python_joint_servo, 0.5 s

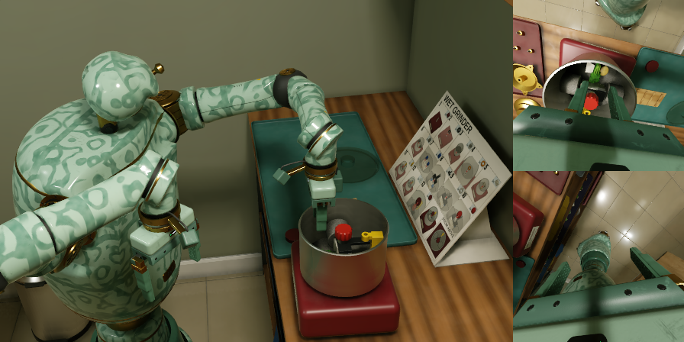R joints 161 55 -122 132 163 -105 116, 312 -230 327, 1 0 -100, -29 -96 -1, 110. L joints 109 23 -88 90 141 -119 -49, 498 86 248, 0 0 -100, -40 92 0, 37. Torso joints 321. Base. Camera 767 -914 1091, -31 76 -57, 94 34 -6
right.servo_j([2.815, 0.959, -2.122, 2.303, 2.838, -1.830, 2.022])
right.gripper.move(0.110)
left.servo_j([1.898, 0.408, -1.534, 1.562, 2.456, -2.078, -0.856])
left.gripper.move(0.037)
torso.move(0.321)
base.move(0.000, 0.000, 0.000)

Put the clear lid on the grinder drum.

right.servo_j([2.816, 0.961, -2.122, 2.303, 2.839, -1.831, 2.022])
left.servo_j([2.054, 0.762, -1.672, 1.729, 2.545, -2.059, -0.479])
left.gripper.move(0.076)
